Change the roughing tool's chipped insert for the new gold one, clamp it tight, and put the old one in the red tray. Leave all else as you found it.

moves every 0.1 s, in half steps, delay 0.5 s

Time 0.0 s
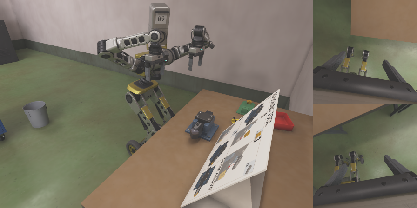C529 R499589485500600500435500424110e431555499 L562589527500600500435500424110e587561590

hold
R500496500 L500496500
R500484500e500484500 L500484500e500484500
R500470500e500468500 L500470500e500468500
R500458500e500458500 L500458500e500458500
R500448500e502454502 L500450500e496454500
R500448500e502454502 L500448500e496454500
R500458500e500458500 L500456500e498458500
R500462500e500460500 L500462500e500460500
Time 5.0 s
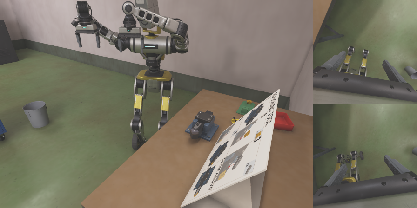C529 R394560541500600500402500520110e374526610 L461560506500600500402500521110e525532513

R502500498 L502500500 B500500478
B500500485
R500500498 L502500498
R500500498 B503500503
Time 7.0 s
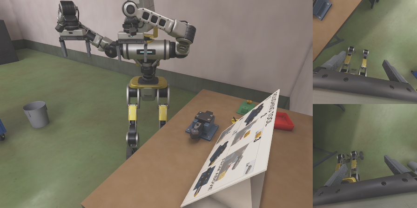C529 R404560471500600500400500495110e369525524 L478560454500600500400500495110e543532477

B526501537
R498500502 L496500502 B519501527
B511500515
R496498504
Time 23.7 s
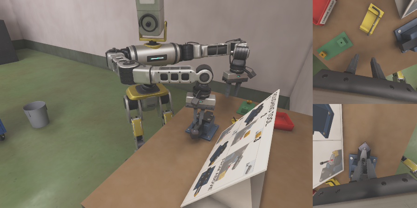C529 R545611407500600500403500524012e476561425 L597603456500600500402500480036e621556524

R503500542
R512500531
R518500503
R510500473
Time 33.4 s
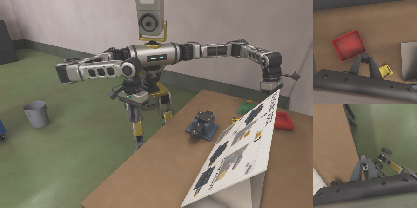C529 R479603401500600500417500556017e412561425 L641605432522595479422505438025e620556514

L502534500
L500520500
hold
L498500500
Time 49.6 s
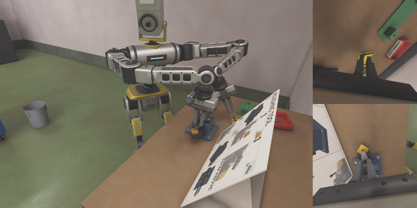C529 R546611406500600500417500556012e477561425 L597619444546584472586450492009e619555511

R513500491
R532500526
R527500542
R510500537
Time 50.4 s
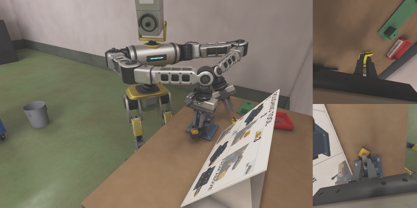C529 R545611406500600500417499555012e477561425 L596619444546584472586450492009e619555511

R513500491 L496498498
R532500526 L502500502
R527500542
R512500539
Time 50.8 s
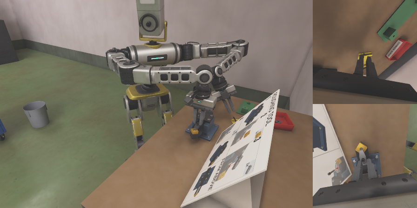C529 R543611403501600501417501555013e473562424 L597620444546584472586450493009e619555511

R484500507
R468500474
R473500456
R486500459
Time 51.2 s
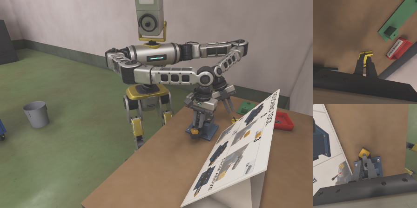C529 R545611406500600500417499555013e477561426 L596619444546584472586450492009e619555511

R512500493 L496500498
R530500526 L502500500
R526500540 L502500500
R508500535
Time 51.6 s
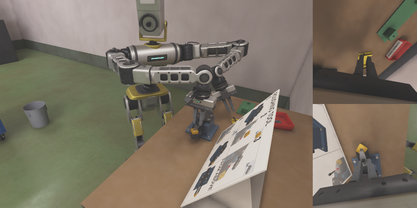C529 R543611403501600500417501555012e473562424 L597619444546584472586450493009e619555511

R484500507
R469500476
R474500460
R490500465
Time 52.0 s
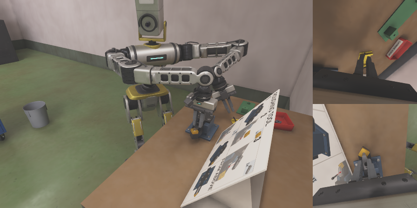C529 R545611406500600500417500555012e477561425 L596619444546584472586450492009e619555511

R512500493
R529500522
R526500536
R508500531
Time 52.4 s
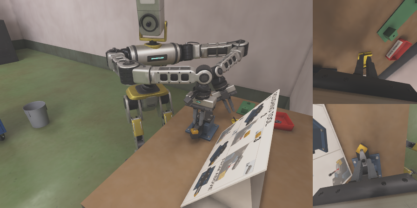C529 R543611403501600500417501555012e473562424 L597619444546584472586450493009e619555511

R484500507
R469500478
R474500462
R490500463
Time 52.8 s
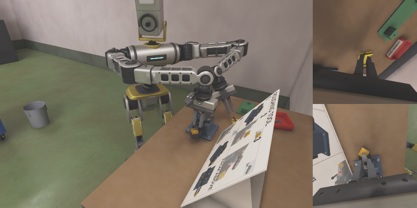C529 R545611406499600501417499555013e477561425 L596619444546584472586450492009e619555511

R514500493 L498500500
R529500524
R524500536
R506500532
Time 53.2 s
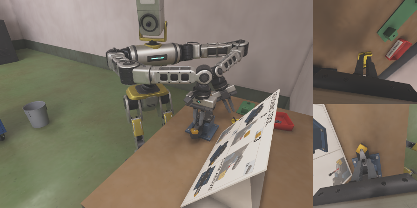C529 R543611403501600500417501555013e473561424 L597619444546584472586450493009e619555511

R491500511500500498514
R489500485
R495500480
L502500500
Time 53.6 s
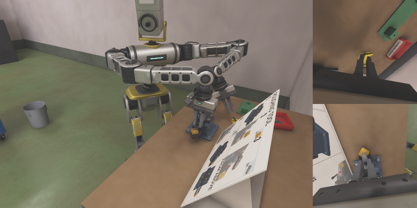C529 R545611405500600500417499555012e477561425 L596619444546584472586450492009e619555511

R500500498
hold
hold
hold
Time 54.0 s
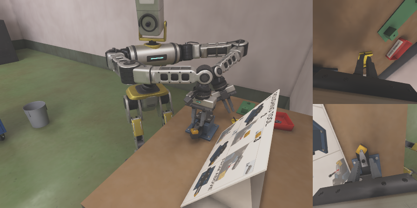C529 R544611405500600500417500556026e475561424 L597619444546584472586450492009e619555511

hold
R500500500500500500513 L504512498500498500500e498498496
R500498500 L510524495
R500490500 L514530493
R500480500 L514530493
R500468500 L512526493
R500462500 L510520495
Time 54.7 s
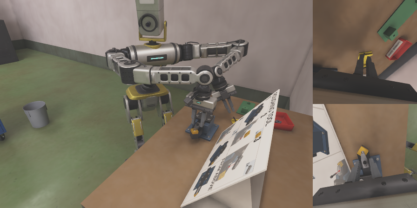C529 R544611404500600500417500555026e475561424 L597620444546584472586450493009e619555511

R500466500 L506510496
R500474500
R500486500 L500500500
hold
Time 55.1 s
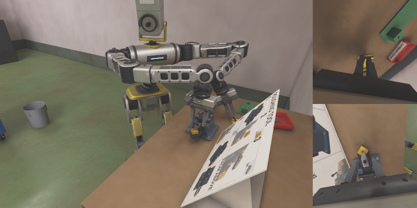C529 R544608404500600500417500555039e475559425 L600626443546584472586450493009e619557510

hold
R500500500 L500500500500498500491
hold
hold
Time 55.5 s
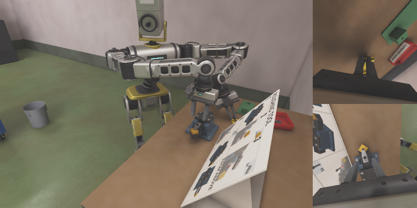C529 R544601404500600500417500555039e476556425 L601628442546584472586450493009e619558510

hold
hold
hold
R488502493500492500500 L500484500
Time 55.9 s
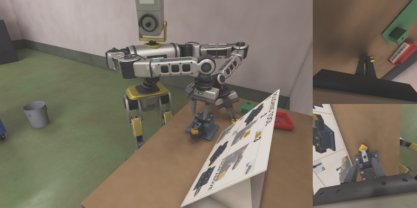C529 R544601404500600500417500555039e476556425 L601628442546584473587450494004e619558510

R475502482500480500500 L496466500500500502500
R452504469500462500500 L480444495501502512500
R431506456500446500500 L460432492502500526500
R415508445500434500500 L427432485505498546500e496472502
R407508440500428500500 L399438480506492562500e493474490
R405510440500424500500 L391446475503470556500e484476465
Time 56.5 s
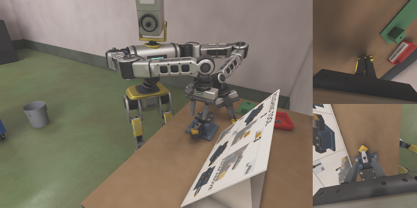C529 R542601403500600500413500549039e473557424 L601624442546584472587451494004e619556511

R405510440500424500500 L395456476499448542500e477480449
R413508445498430500500 L401470474494442536500e479486455
R423506451498438502500 L405480474483448541500e487498475
R446504465500454502500 L406484472475464555500e506520502
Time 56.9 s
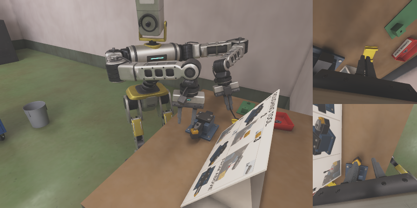C529 R524603391500600500400500505039e459558420 L586610439517595476598481495004e618551511

R467502478500472500500 L404486470470480568500e519540521
R485502491500488500500 L404488470467492576500e522554529
L405486474465500578500e520562531
L419488477468502572500
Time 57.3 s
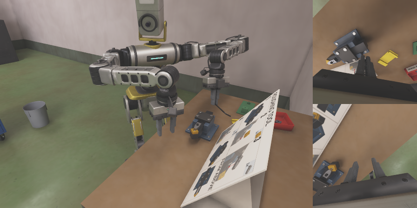C529 R505604379500600500411500454039e445560418 L564603433497596473593512534004e614548502

L435492482474504561500
L463504490484504537500
L486516495493502516500
L498512500498500504500
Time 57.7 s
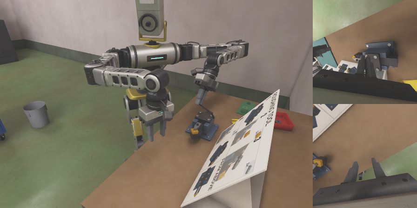C529 R501605376500600500418501443039e443560418 L543600427453574451569565532004e618558507

L500506502
hold
L500500500
L498500498500498500500
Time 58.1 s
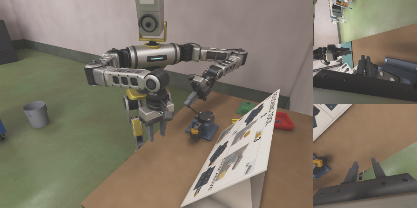C529 R501605376500600500418500443039e443560418 L534600424434550444546586522004e619568508

Re500498500 L490502493500488498500e497502490
Re500496500 L483502489500476498500e491516479
L479500485500466500500e484544471
L475500476500456500500e471572454
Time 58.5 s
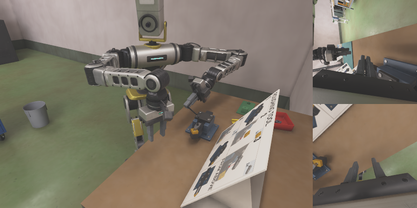C529 R501605376500600500418500443039e443560418 L534601424434550444546586522004e619568508

L474498468500446500500e456578435
L474496464498442502500
L475496454498432500500
L477498443498418500500e377536378
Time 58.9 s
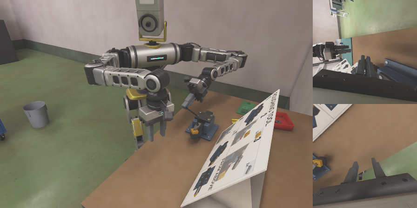C529 R501605376500600500418500443039e443559418 L530601422444551435543585529004e617572504

L481500445498424500500e376514394
L488500459498442500500e402482424
L495500478500466498500e445476457
L498500492500486498500e477488483
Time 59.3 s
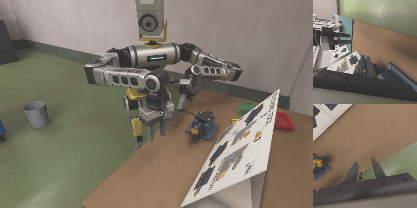C529 R501605376500600500418500443039e443559418 L525601414476550417526586544004e603587487

hold
hold
L500504500500500500500e498492498
L500506500498498500500e500492498
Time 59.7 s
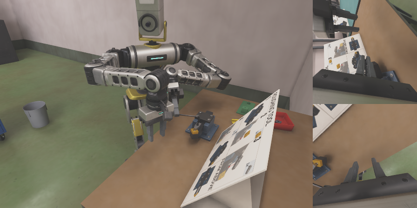C529 R501605376500600500418500443039e443559418 L522601405514549414505586550004e583586469

L502508500e500490498
L500510500e500492498
L500510500e500492498
L500508500e500498500
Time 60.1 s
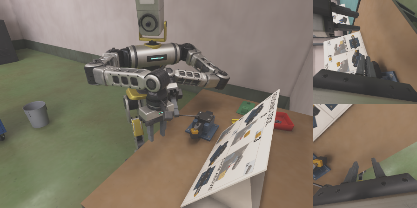C529 R501605376500600500418500443039e443559418 L522601405516549414504586550004e582585469

hold
L502506500
hold
hold
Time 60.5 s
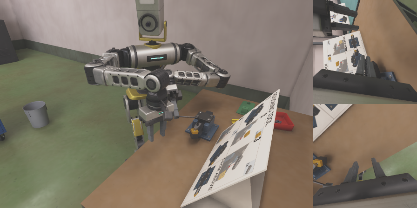C529 R501605376500600500418500443039e443559418 L522603405517548414504587550004e583583468

L502504494502492500500
L503504490502486500500e479492487
L504502492500488502500
L504502498500498502500
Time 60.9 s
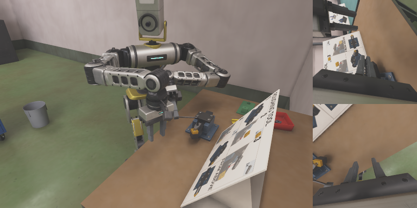C529 R501605376500600500418500443039e443559418 L522603405516548414505587549004e583584469

L504502508502510500500
L505504518502522500500
L507502522500526502500
L507502520500524502500
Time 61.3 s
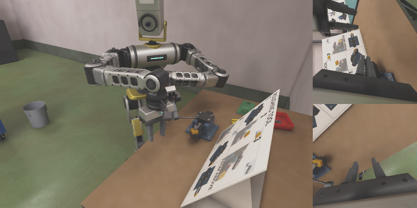C529 R501605376500600500418500443039e443559418 L522604404522548415502587550004e580582467

L505502512502514500500
hold
hold
L501502490502488500500
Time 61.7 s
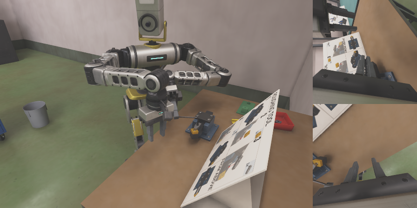C529 R501605376500600500418500443039e443559418 L522603407509548413508587549004e587582471

L499502484500478500500
L499502482500478502500
L499502486500484502500
L498502492502490502500
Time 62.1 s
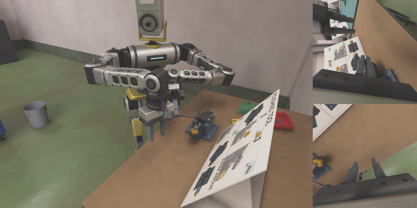C529 R501605376500600500418500443039e443559418 L522603409503548412512587548004e590582473

hold
L500500502500502500500
L500500508500508500500
L502498508500510500500
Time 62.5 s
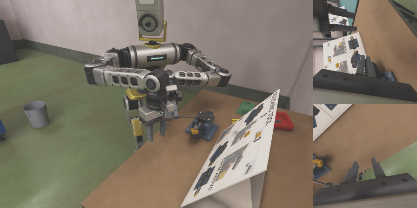C529 R501605376500600500418500443039e443559418 L521604405516548414505587549004e583583468

L502498506500508500500e516492507
hold
hold
L500500500
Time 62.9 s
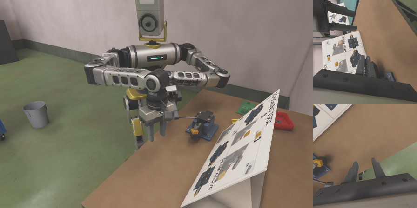C529 R501605376500600500418500443039e443559418 L522604406515549414505587550004e583583469

hold
L502500502500502500500
L503500512500516500500
L507500524500532500500
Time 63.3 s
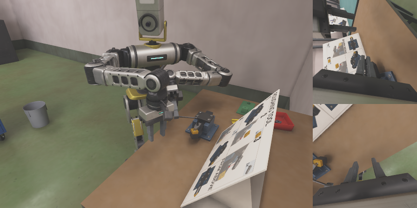C529 R501605376500600500418500443039e443559418 L522604406512549413507587550004e585582470

L514500537502550500500
L521500545502562500500e605474593
L527502546500564498500e604462607
L531504544500562498500e580452603
L532502534502552498500
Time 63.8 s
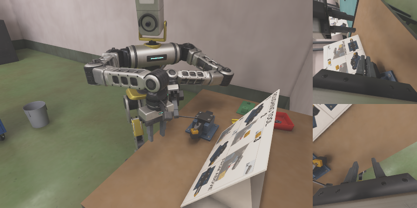C529 R501605376500600500418500443039e443559418 L522604409501548413513587548004e592582474

L529502524502540498500
L525502520500534498500
L523502517500530498500
L521502513500524498500
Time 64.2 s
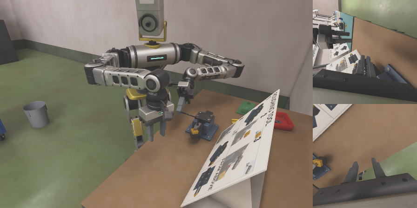C529 R501605376500600500418500443039e443559418 L527604419459549423534587537004e612575496

R500500500 L522502507500518498500
L522500505500516498500e503490512
L522500503500516498500e505522512
L522500503500518500500e509538517
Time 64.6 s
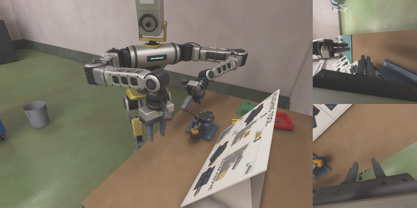C529 R501605376500600500418500443039e443559418 L531604423439549438543587526004e617562505

L522502503500518500500e507538514
L526502504500522498500e502536508
L540504504500540498500e498544498
L554502503498556498500e489536475
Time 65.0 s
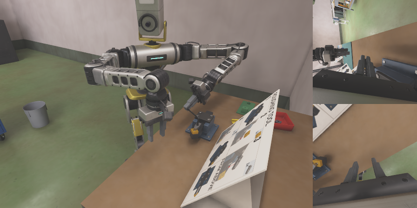C529 R501605376500600500418500443039e443559418 L534603425431549447547586519004e618560507

L560502498498562500500
L557502491498560498500
L549500489498548498500
L537500488498534500500
